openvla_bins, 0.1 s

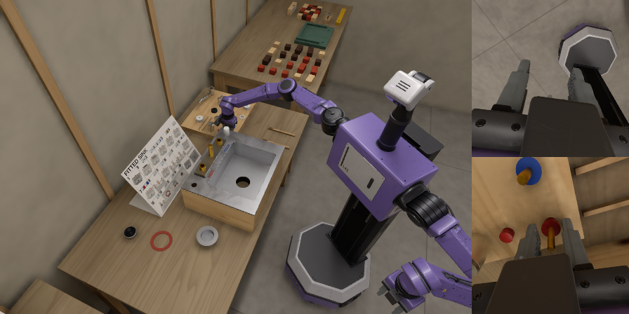R -44 -145 1797, 0 65 76, 86 39 -33, 30. L 467 438 938, 0 65 76, -45 -68 58, 51. Base. Camera 1323, 0 -65 -76

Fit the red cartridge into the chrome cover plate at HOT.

128 128 128 128 128 128 7 128 128 128 128 128 128 138 128 128 128
